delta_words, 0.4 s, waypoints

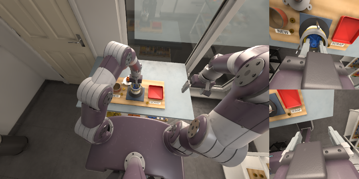R 339 519 284, 0 100 0, 99 0 -12, 94. L 9 714 446, 0 100 0, 99 0 -12, 32. Base. Head 7 60. Camera 882, 0 87 49, 100 0 0

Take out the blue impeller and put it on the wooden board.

R near 1 tipaway 0 L left 1 down 1 near 1 tipaway 0 close 32 B500500500
